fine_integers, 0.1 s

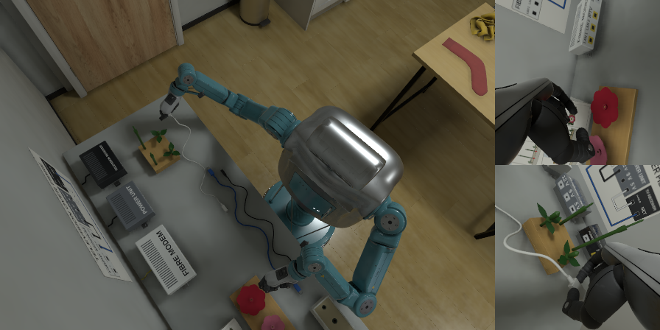R 295 -669 911, 7 -26 -96, 99 13 4, 5, tips 19 32 107, 18 60 109, 6 45 62. L 496 130 951, 26 33 -91, -79 62 -1, 16, tips 17 -25 106, 17 -69 107, 6 -44 74. Base. Camera 641 37 2182, -31 -22 -93, -70 72 6
29535,-66881,91147,19264,21774,-2185,498,1852,3230,10697,1802,5951,10851,629,4505,6207,49554,12956,95137,-11992,24625,2568,1586,1671,-2521,10599,1706,-6857,10750,615,-4358,7432,0,0,0

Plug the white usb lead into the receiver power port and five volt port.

29865,-63140,94544,17486,23219,-1920,0,2048,5530,9197,2400,3654,9152,629,4517,6209,49548,12944,95144,-11991,24625,2564,1616,1672,-2469,10578,1682,-6867,10752,613,-4318,7437,0,-5,0
